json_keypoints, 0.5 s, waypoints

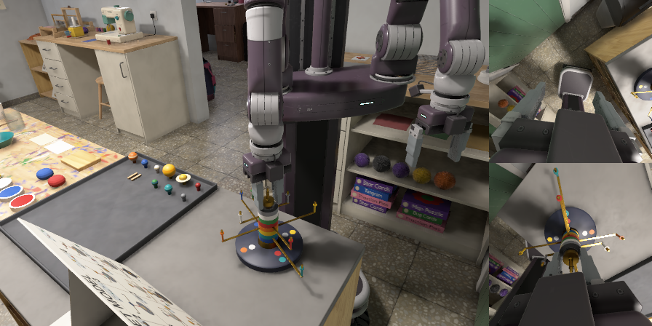R 386 -265 152, 0 0 -100, 28 -96 0, 37. L 396 119 218, 0 0 -100, 0 -100 0, 94. Base. Camera 990 -377 621, -85 9 -51, 14 99 -6
{"right": {"points": [385.9, -264.8, 272.0, 378.2, -237.1, 152.1, 394.0, -291.9, 151.9]}, "left": {"points": [396.1, 119.1, 337.7, 395.9, 62.2, 217.6, 395.9, 176.2, 217.7]}, "base": [0.0, 0.0, 0.000]}

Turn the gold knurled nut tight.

{"right": {"points": [386.8, -265.0, 271.2, 357.9, -261.2, 151.4, 414.6, -267.9, 151.1]}, "left": {"points": [396.0, 119.1, 337.7, 395.9, 62.2, 217.6, 395.9, 176.2, 217.7]}}
